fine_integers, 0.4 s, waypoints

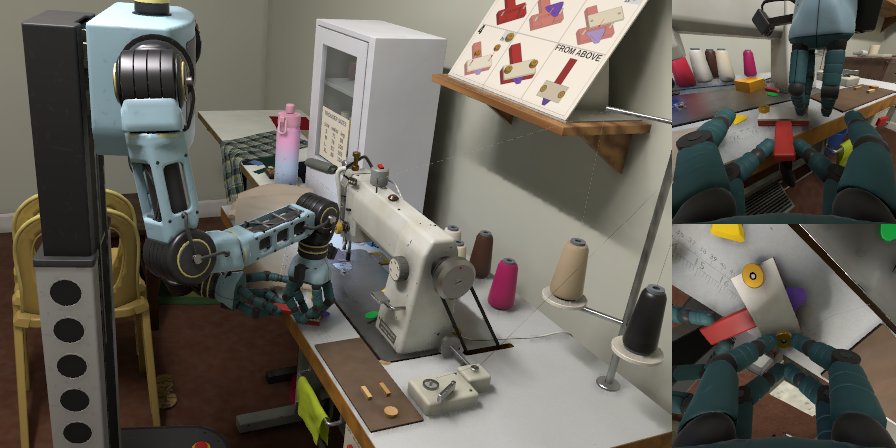R 353 -110 29, -3 -4 -100, 78 -62 0, 11, tips 19 -14 130, 19 14 131, -19 5 130, -19 -5 130. L 302 -43 25, 95 -29 -8, -30 -96 0, 112, tips 19 70 129, 19 -59 132, -19 -17 131, -19 18 131. Base. Camera 178 -1288 738, 17 90 -39, 99 -15 8
35286,-10966,2878,28127,13559,-690,1112,1879,-1366,13035,1857,1366,13057,-1857,513,12979,-1857,-507,12986,30208,-4346,2467,21486,-3261,19791,11170,1860,7043,12914,1857,-5896,13185,-1857,-1739,13061,-1857,1769,13093,0,0,0

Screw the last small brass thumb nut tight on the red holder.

35025,-10722,2737,29229,10909,-759,0,1876,701,12030,1857,-1682,11307,-1857,-2142,11127,-1857,2252,11133,30215,-4348,2460,21496,-3269,19782,11149,1859,6992,12920,1857,-5800,13189,-1857,-428,12583,-1857,424,12586,-8,-6,0
